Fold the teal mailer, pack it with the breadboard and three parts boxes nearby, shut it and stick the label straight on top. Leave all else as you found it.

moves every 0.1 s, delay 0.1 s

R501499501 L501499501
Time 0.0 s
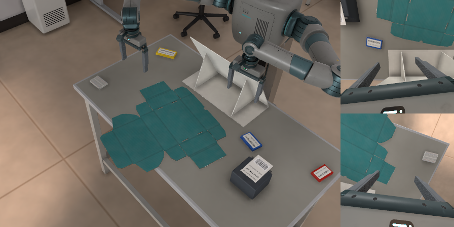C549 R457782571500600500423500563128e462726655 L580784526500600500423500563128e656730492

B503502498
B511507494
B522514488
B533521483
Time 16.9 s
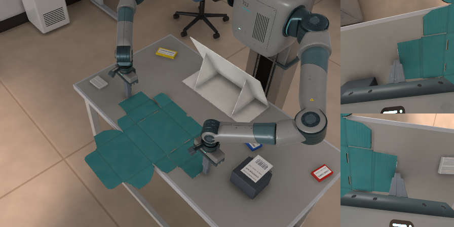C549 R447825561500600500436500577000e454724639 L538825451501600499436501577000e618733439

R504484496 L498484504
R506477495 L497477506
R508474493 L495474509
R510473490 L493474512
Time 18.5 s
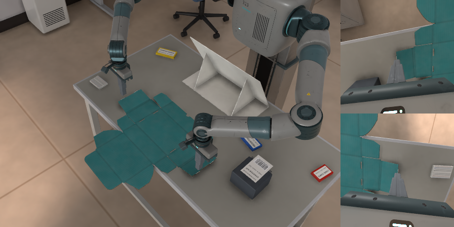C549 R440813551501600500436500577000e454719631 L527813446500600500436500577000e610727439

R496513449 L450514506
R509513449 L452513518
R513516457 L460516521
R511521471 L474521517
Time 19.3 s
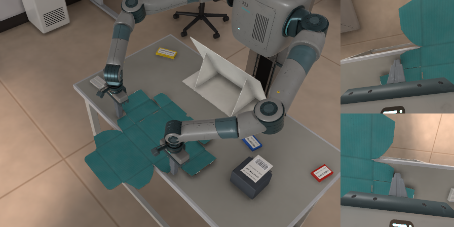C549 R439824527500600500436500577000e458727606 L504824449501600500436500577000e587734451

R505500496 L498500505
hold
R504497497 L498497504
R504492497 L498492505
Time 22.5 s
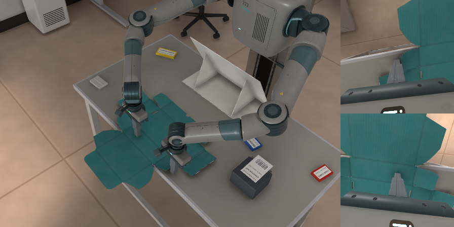C549 R463824499503600496437505577000e467730583 L503824450495600504436494577000e589736450

L496492505503500503500
L494484508505501505500
L489475514507501507500
L485470519507501508500
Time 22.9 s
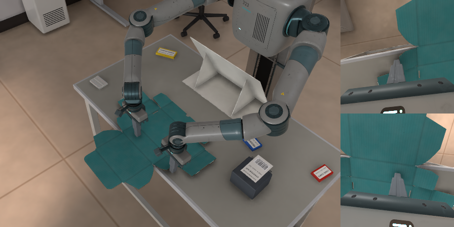C549 R463824499503600496437504577000e467730582 L503822451493600506436490576000e591736449

L479471526506500507500
L475476531504500505500
L472486536
L471496538
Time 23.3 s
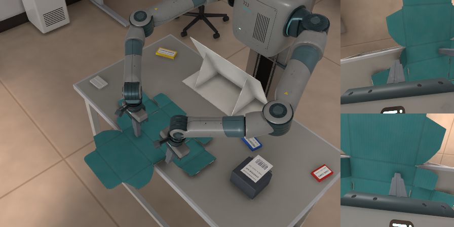C549 R463824499502600496437504577000e467730582 L497813458485598513438481576000e591733448

L471507537
L472517536
L477528529
L483534522
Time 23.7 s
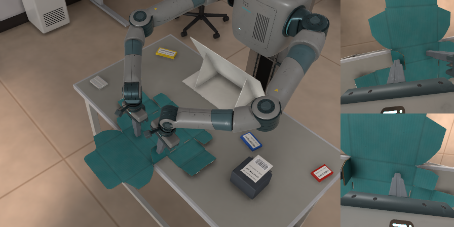C549 R463824499503600496437505577000e467730582 L487814469484598513438480576000e582734454

L490527513
hold
L499506502
L499506502
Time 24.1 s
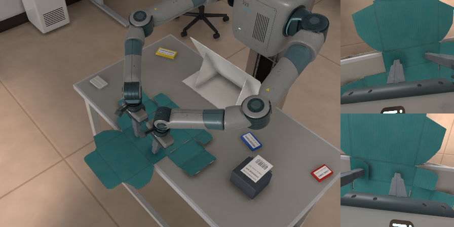C549 R463824499503600496437505577000e467730582 L483822475485598513438480576000e577739459

hold
hold
R496489507
R489473516
R477471530
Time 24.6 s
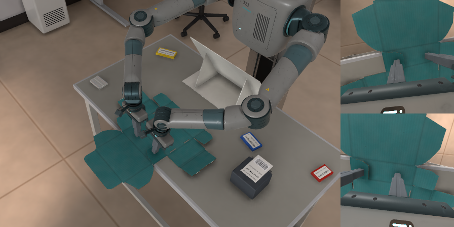C549 R463824499503600496436505577000e467730582 L483822475485598514438480576000e576739460

R467478542
R461492550
R458498553
R458501553
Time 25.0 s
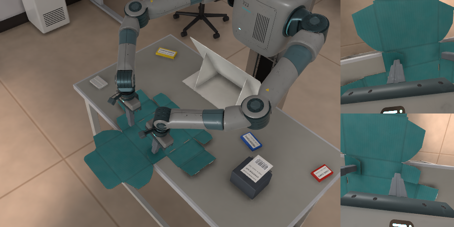C549 R453817510502600496437505577000e461725595 L483822475485598514438480576000e576739459

R460504550
R473515535
R487525518499500500500
R499524502
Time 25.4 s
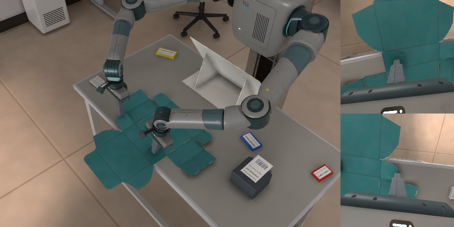C549 R440818526503600496437505577000e457726609 L483822475485598513438480576000e576739459

R504514495498500500500
R505506494
R504500496
R505492495497500498500
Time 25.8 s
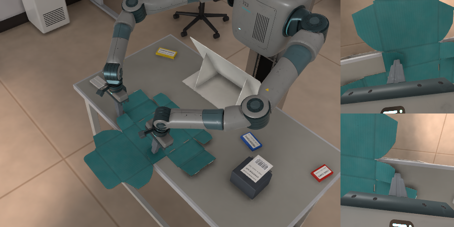C549 R440824527503600494437507577000e457729609 L483822475485598513438480576000e576739460

R508483492494499496500
R512474486491499495500e497493509
R517470480490500494500e497490505
R523471474492500495500
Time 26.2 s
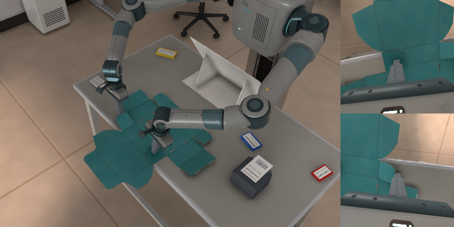C549 R441820525506599489436512576000e457728611 L483822475485598513438480576000e576739460

R527476468
R530487465497500498500
R530496463
R530508464
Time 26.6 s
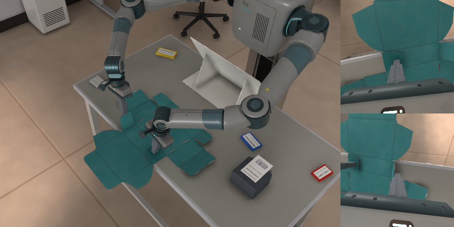C549 R450812514511598482437520575000e457725607 L483822475485598513438480576000e576739460

R530517465
R525528471
R519533479
R511527488
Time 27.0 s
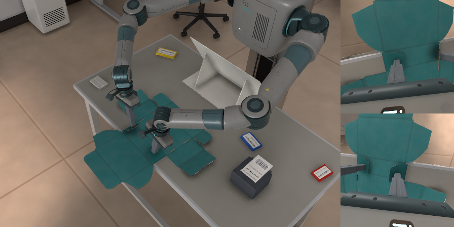C549 R458817505511598482437521575000e460728599 L483822475485598514438480576000e576739459

hold
R502506498
hold
hold
